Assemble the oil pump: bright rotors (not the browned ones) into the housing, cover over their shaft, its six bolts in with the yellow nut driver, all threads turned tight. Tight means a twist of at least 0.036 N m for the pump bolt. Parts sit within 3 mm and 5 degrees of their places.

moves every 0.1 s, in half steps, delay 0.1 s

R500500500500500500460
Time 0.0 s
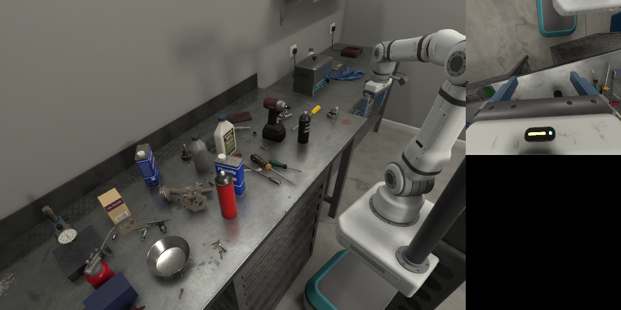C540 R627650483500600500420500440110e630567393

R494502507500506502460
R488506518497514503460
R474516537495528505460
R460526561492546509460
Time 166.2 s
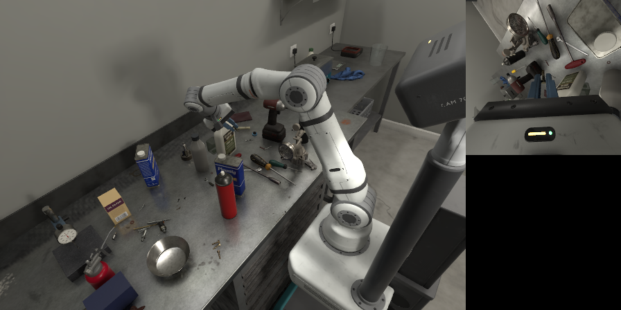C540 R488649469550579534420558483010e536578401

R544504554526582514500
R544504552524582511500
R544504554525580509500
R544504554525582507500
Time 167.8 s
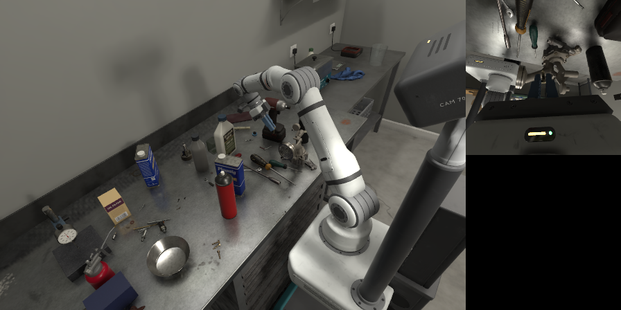C540 R531675492551579465543511589010e542594437

R573596462509544494500
R564586467509536496500
R549566472507524497500
R535546479504516499500
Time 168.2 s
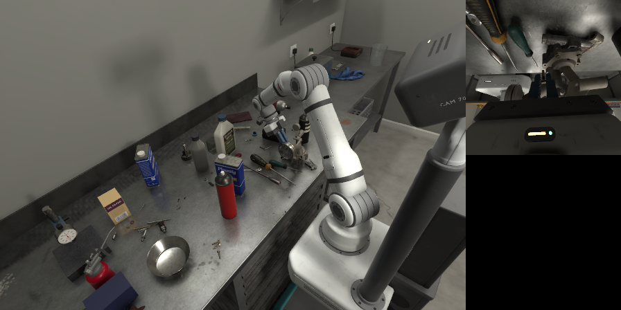C540 R545694485543579457567504574010e549593439

R521526486
R510514492
R503504497
hold
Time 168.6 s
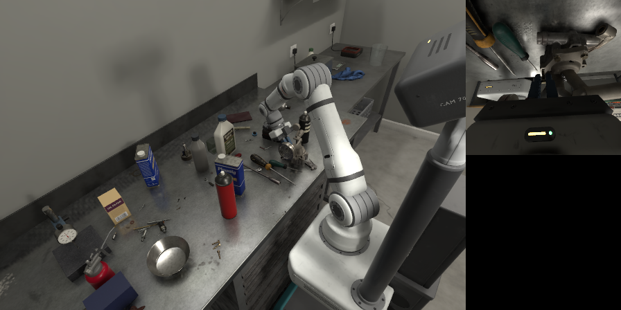C540 R549699482541580456571503571010e551593440

hold
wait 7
R502500498500500498500
R502500498499500496500
R502500498499500496500
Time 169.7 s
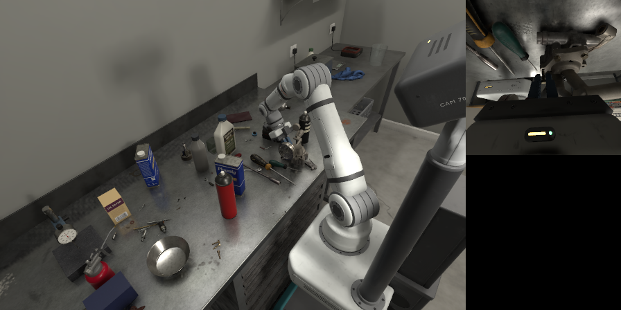C540 R549699482542579456571502571010e551593440

hold
R502502498
R502508498
R500512500
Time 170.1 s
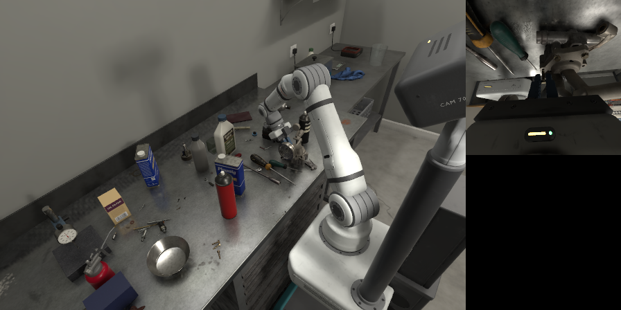C540 R549699482543579456571501571010e551593441

R500512500
R500500500
hold
hold
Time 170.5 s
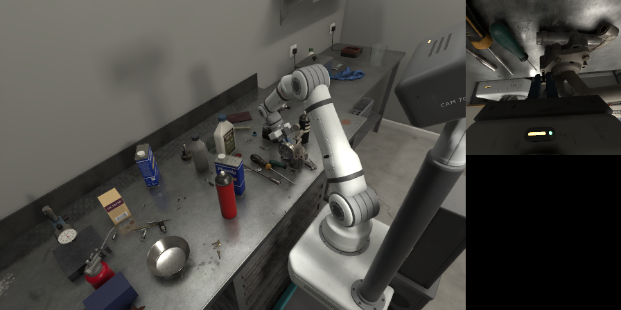C540 R549700482543578455571501571010e550594441

hold
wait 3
R500500502
hold
hold
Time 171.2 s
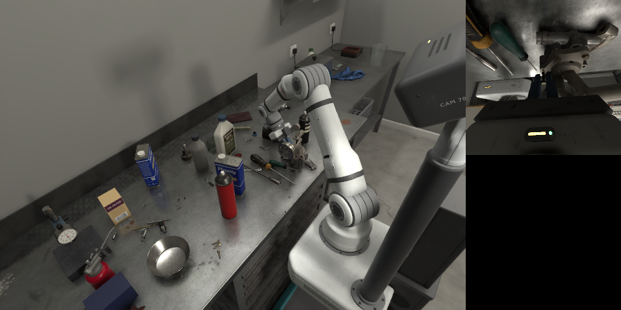C540 R549700482543579456571501571010e551594441

R500502500
R498502500
hold
R498502502
hold
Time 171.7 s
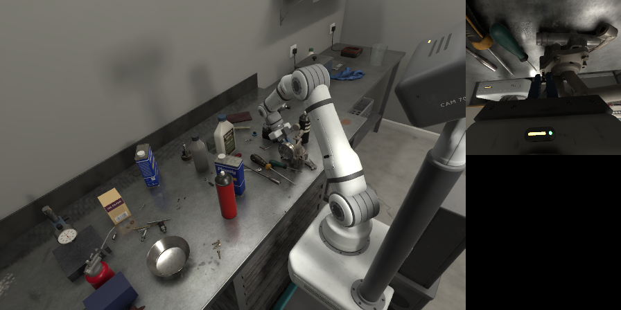C540 R549700482543578456571501571010e550594441

hold
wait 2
R500500502
hold
hold
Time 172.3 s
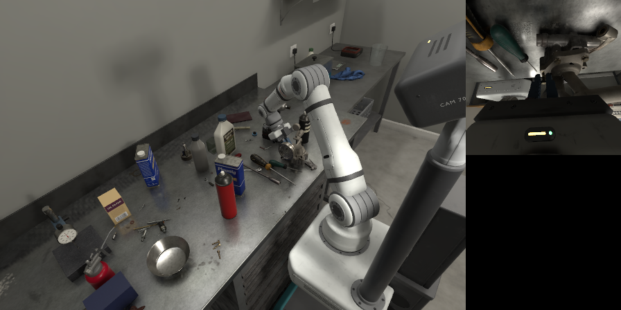C540 R549700482543579456571501571010e550594441

hold
R500502500
R500506500
R500508500
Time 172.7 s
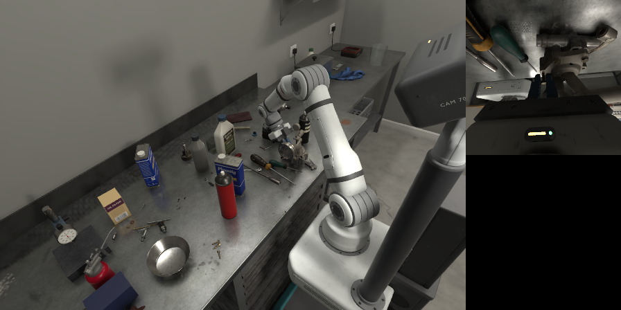C540 R549701482543579456571501571010e550594442

R500510500
R500510500
R500510500
hold
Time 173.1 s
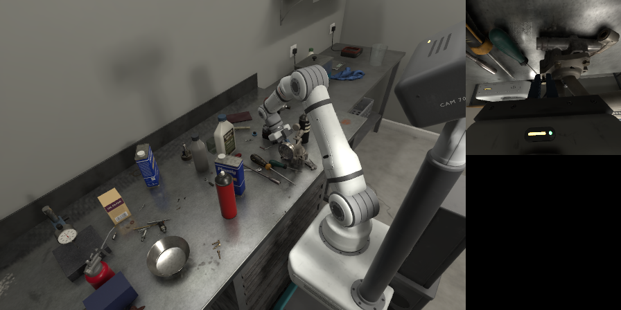C540 R549703482543579456571501571010e550595442

R500498500
R500498500
hold
hold
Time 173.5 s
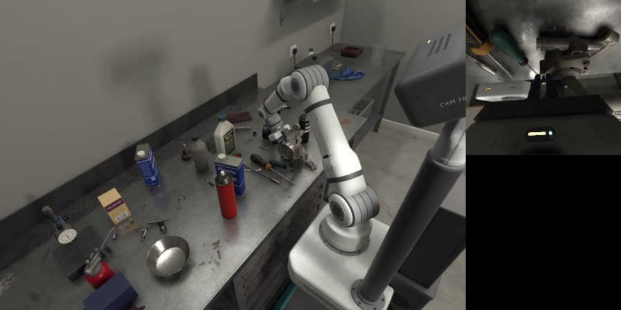C540 R549703482543579456571501571010e550595442

hold
hold
hold
R500500500
hold
R500502500
hold
R500502498
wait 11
R502500498
hold
R503502497
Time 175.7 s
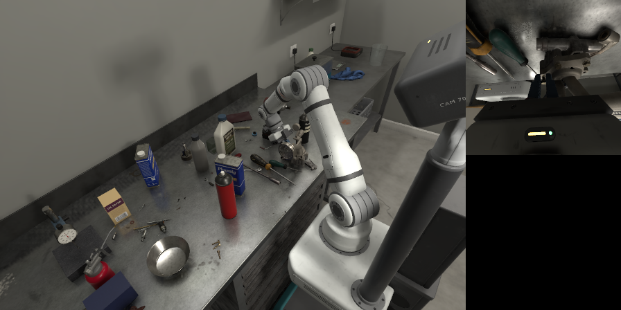C540 R549703482543579456571501571010e550595442

hold
hold
R500500498
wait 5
R500502498
hold
hold
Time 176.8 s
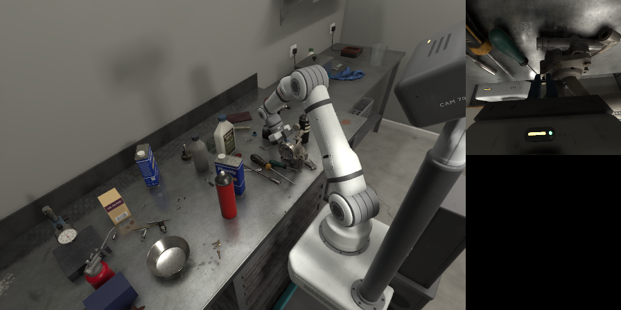C540 R549703482543579456571501571010e550595442

R500502498
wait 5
R500500500
hold
hold
hold
R500500500500500500510
R500500500500500500507
hold
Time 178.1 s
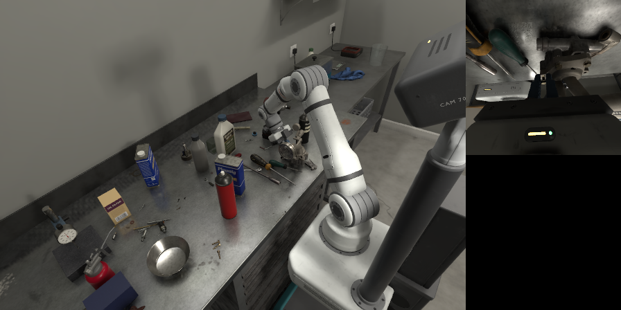C540 R549703482543579456571501571011e550595442

hold
hold
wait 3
R500498502
R499496504
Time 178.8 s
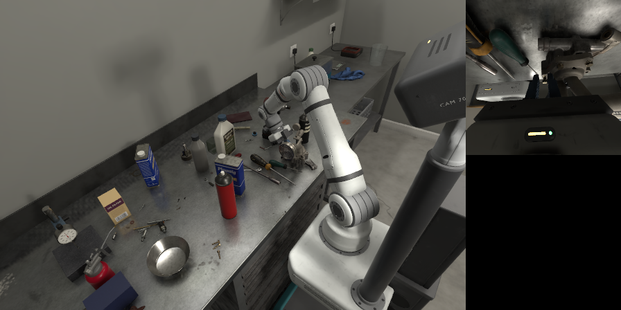C540 R549703482543579455571501571017e550595442

R496492507
R497492505
R499494504
hold
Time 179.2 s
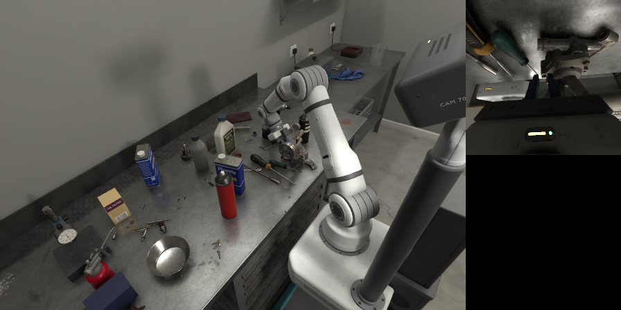C540 R548702483543579456571501571017e550595442

hold
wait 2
R498492502
R495484503
R490466508
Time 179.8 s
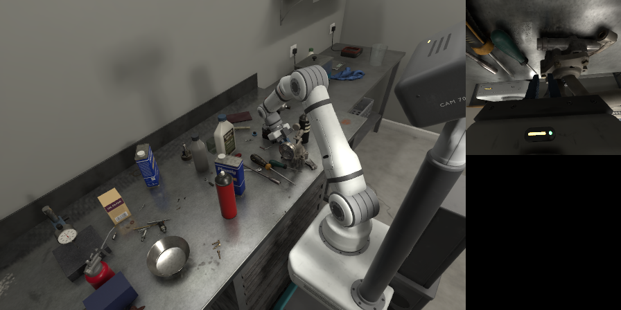C540 R548701483543579456571501571017e550595442

R488448510500498502503
R486420507498496502500
R487400503497494503500
R488382498497492503500
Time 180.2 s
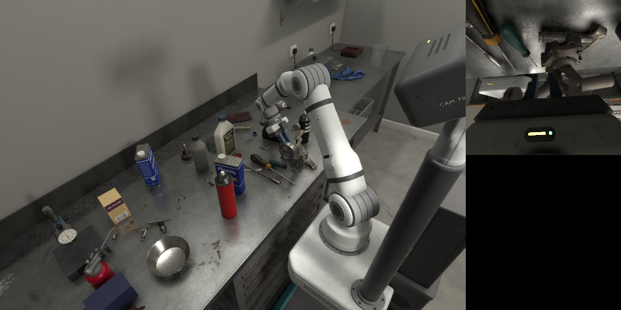C540 R546691485543579456570502572020e550592439

R491370492495490505500
R494364489495490505500
R494366489494488507500
R492378482492480510500
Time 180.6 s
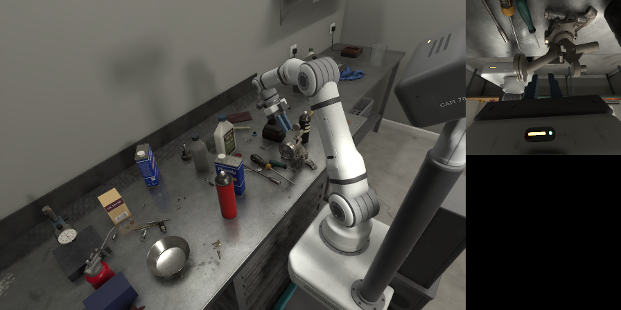C540 R544666484543579457565506576020e553585430

R487394473489472514500
R482420459485460521500
R477442446482448527500
R473462435477436530500
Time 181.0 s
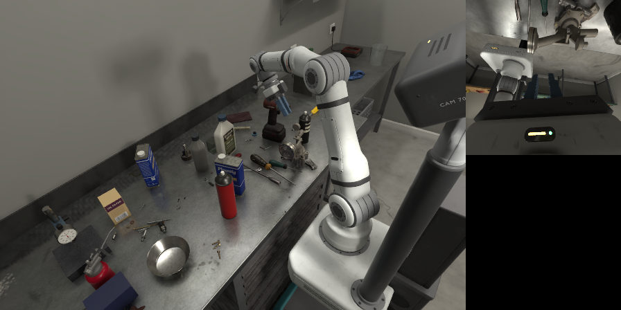C540 R541644479543581460548517586020e556578420

R468472428477430532500
R469478426475426533500
R469478426475426533500
R469478426475426531500
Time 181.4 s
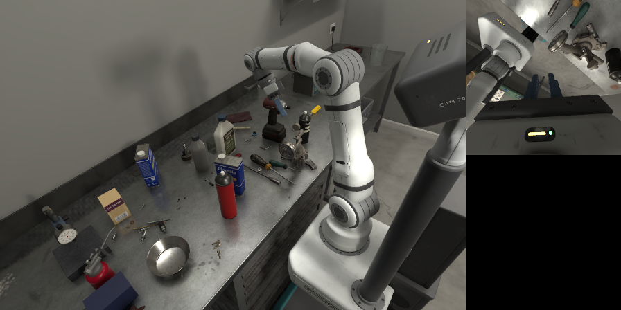C540 R534637463542585468491539592020e560571402

R469480426475426531500
R469478426475424530500
R469478426475424530500
R468478428476424528500
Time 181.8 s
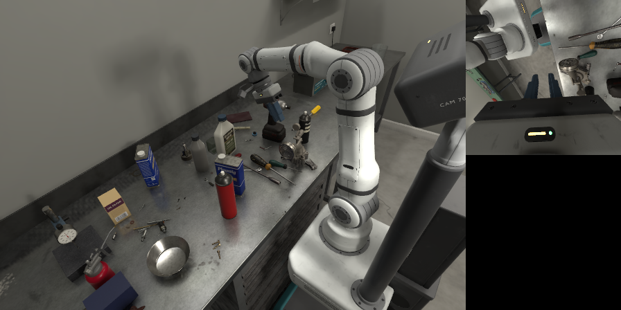C540 R529633450538589474445545570020e564569393

R468480428476424526500
R469478426478422526500
R467478425478422526500
R467478425477422524500
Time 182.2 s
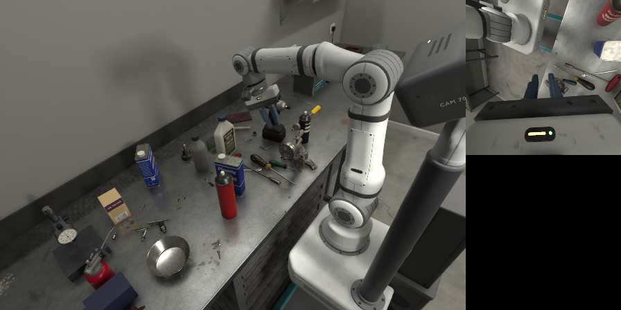C540 R522629435534592480411538523020e570567384

R469478426477422524500
R469478426477422524500
R469478426479422522500
R469478426479422522500
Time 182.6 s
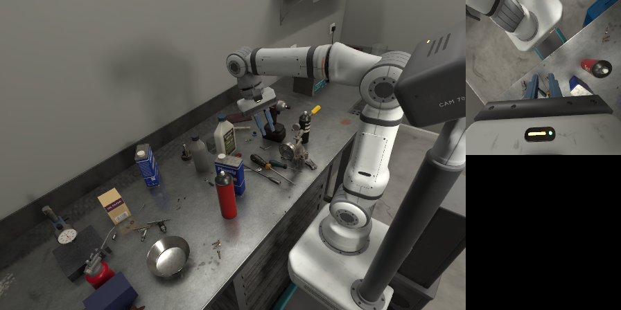C540 R515625420529594483408522467020e576567378

R466478427479422522500
R469478426479420522500
R469478426481420521500
R469478426481420521500
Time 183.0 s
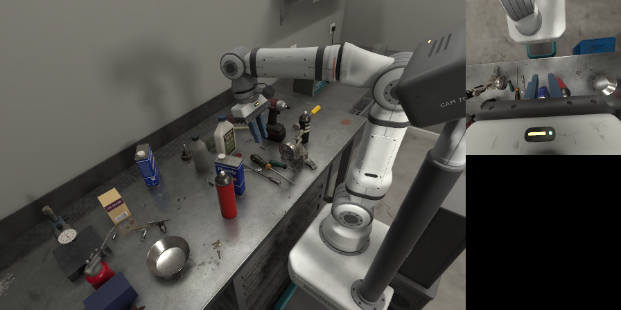C540 R508620403522596485444500417020e581567376

R467478425481420521500
R469478426481420521500
R469478424481420521500
R469480424483420521500
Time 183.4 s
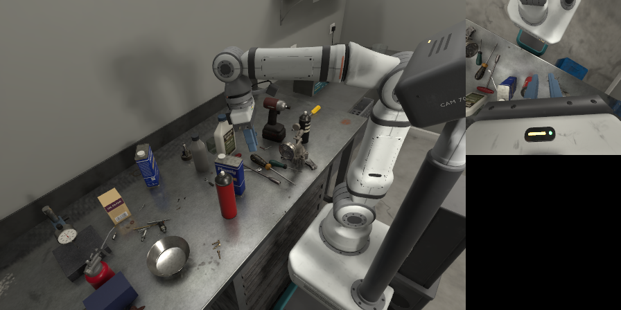C540 R501615388517597484498484401020e581567377

R467478425483420521500
R469478426483420521500
R469478426483420521500
R469478424483420521500
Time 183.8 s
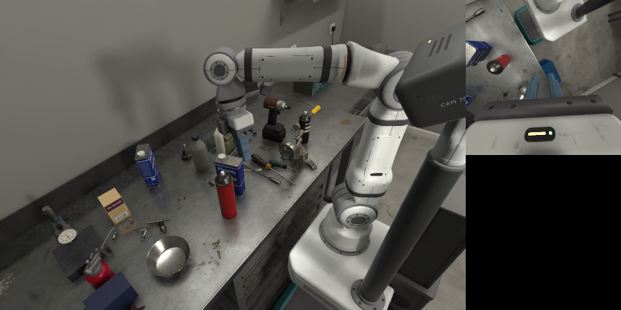C540 R495611375513598482547478415020e580567377

R469478424483420521500
R468482428485422521500
R469492434485426521500
R472516449488438518500
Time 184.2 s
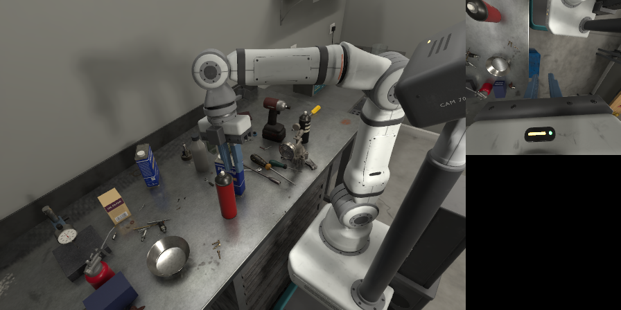C540 R489607360510597479588481456020e575567378

R472546469491450514500
R473582492494464511500
R473608511494476507500
R473624521497484505500
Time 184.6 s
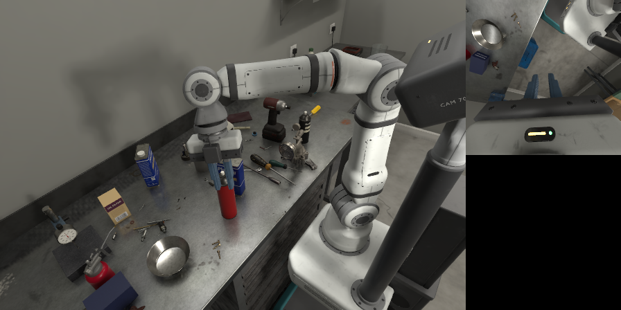C540 R483615352508597476599490492020e571567377

R472628525499486506500
R474632525499488504500
R474632527499488504500
R474632527499488504500
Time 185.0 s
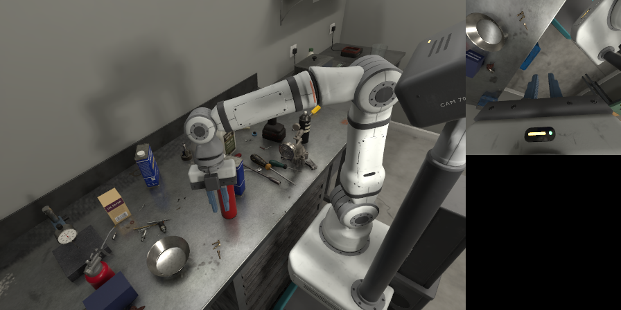C540 R478641357508596475600493503020e565568377

R474630527501486506500
R474630525501488506500
R474630525499488506500
R472632525499488506500
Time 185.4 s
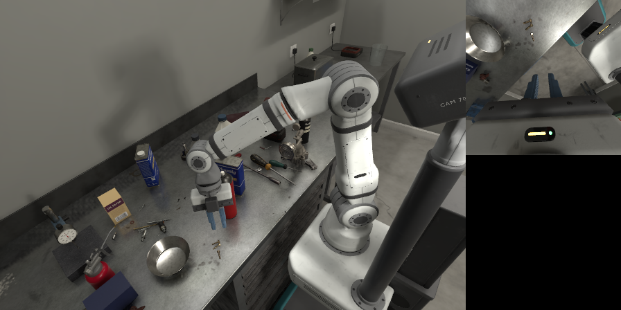C540 R472668362507597475599496512020e552570378

R474622525499488504500
R485580515500492502500
R494530507
R502500500502500502500
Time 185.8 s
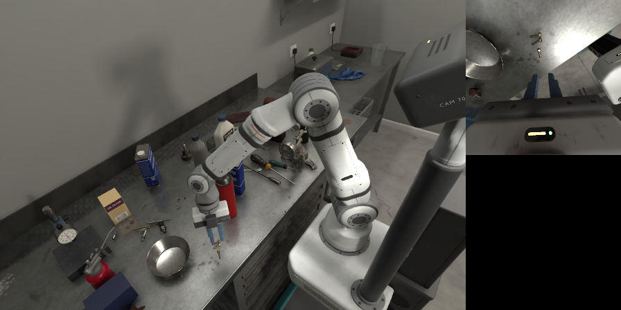C540 R468692367507596474598498520020e536575379

R502496500502500502500
hold
R495522503500498500500
R490564510500494502500
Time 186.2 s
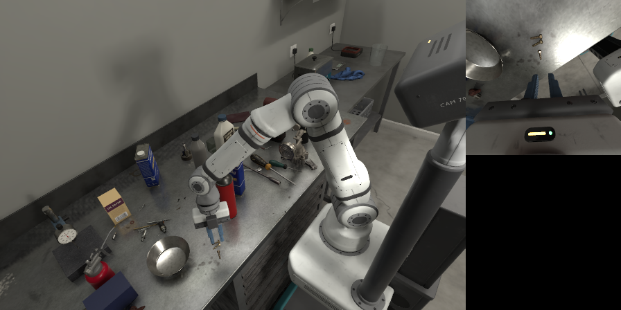C540 R468692367506597475598499520020e536575379

R485590513500494502500
R487582512500494502500
R494556507
R500532502
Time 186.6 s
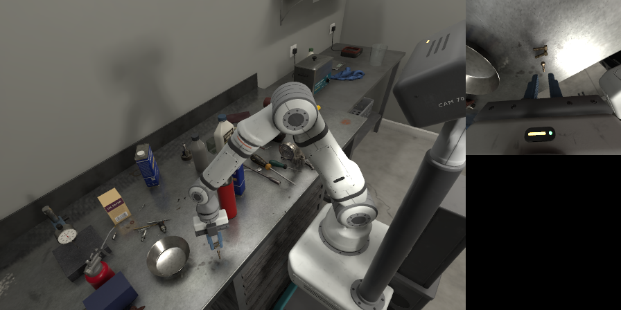C540 R465706369507597475597500524020e526581380

R500516500
hold
R500500500
hold
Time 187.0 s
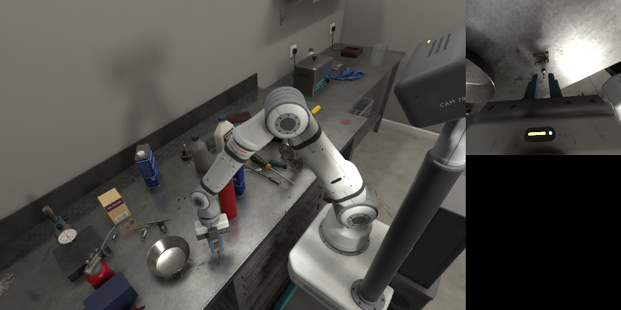C540 R465711370506597475597500525020e522583381

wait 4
R500506500
R502512500
R502520498
R502522500
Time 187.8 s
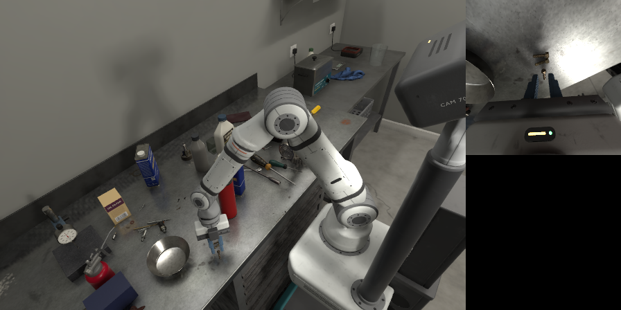C540 R465712370506597475597500524020e522583381

R502520500
R502512500
hold
hold
